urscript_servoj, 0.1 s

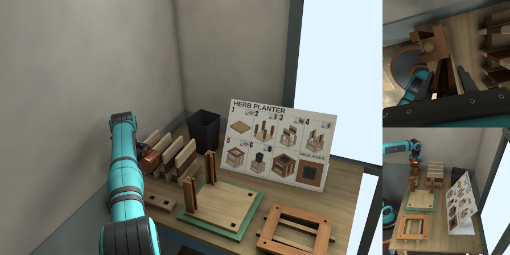R joints -57 -21 118 0 82 131, 266 319 122, 0 0 -100, 96 28 0, 48. Camera -233 -598 958, 56 63 -54, 71 -70 -8
servoj([-1.0008, -0.3698, 2.0681, -0.0011, 1.4385, 2.2849])
rq_move(143)

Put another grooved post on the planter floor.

servoj([-1.0006, -0.3698, 2.0667, -0.0008, 1.4403, 2.2847])
rq_move(236)
